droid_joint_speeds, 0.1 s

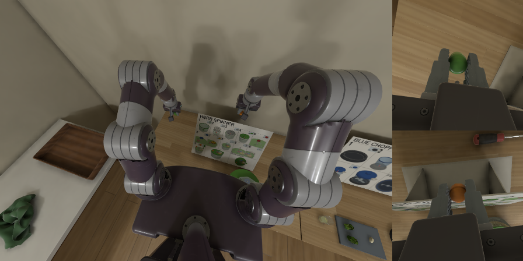R joints -9 13 17 104 -5 32 15, 484 -134 331, 26 -1 -97, -3 -100 1, 22. L joints 7 21 36 93 -1 14 -4, 498 249 206, 27 4 -96, 5 -100 -2, 24. Torso joints 891. Base. Camera 15 18 871, 49 10 -86, 20 -98 0

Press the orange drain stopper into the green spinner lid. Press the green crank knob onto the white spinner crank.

[-0.01, 0.04, -0.01, -0.04, -0.01, 0.02, 0.01, 1.00, 0.01, 0.04, -0.01, -0.04, 0.02, 0.02, -0.02, 1.00, 0.000, -0.192, -0.104, -0.06]
